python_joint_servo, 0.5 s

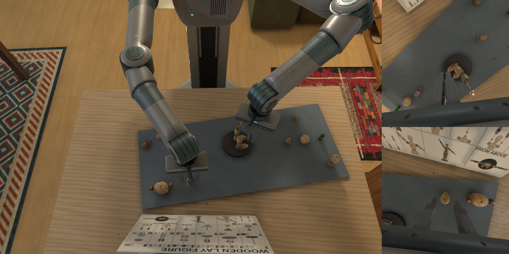R joints 90 3 -93 38 -88 88 -151, 801 -64 111, 0 0 -100, 10 -99 0, 44. L joints 112 26 -122 90 -69 70 32, 659 159 154, 0 0 -100, -39 -92 0, 5. Torso joints 760. Base. Camera 1128 7 1089, -48 -6 -88, -3 100 -6
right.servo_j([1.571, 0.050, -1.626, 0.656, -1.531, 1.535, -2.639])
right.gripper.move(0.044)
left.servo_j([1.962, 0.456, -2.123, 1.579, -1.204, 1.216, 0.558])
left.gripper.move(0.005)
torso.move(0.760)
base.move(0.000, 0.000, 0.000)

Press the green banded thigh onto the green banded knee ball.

left.servo_j([1.988, 0.396, -2.142, 1.623, -1.181, 1.177, 0.931])
left.gripper.move(0.000)
